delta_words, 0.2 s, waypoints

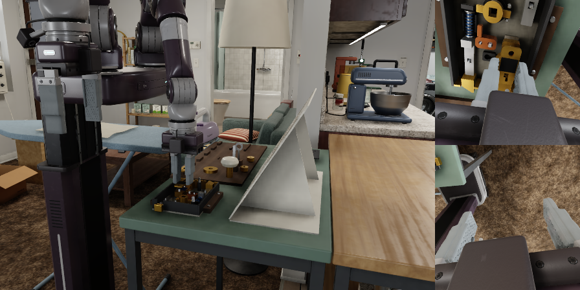R -233 104 565, 1 100 1, -20 1 -98, 94. L -85 306 839, 0 100 -1, -95 1 30, 24. Base. Camera 352, 0 25 97, 100 -1 0

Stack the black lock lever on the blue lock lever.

R right 0 L down 4 ccw 1 close 24 B500500500
